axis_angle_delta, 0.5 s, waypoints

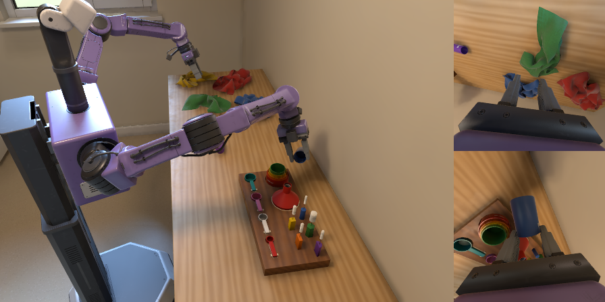R 678 -317 144, 18 -34 -93, 73 -59 35, 44. L 595 373 178, 30 -30 -91, 45 88 -15, 37. Base. Camera 69 -991 844, 35 71 -61, 90 -45 0

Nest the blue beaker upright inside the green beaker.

right position: -3.0 1.4 4.2; rotation: -0.75 0.19 0.63 43.7; gripper: 3.4
left position: 0.0 0.0 0.0
base: 0.0 0.0 0.0
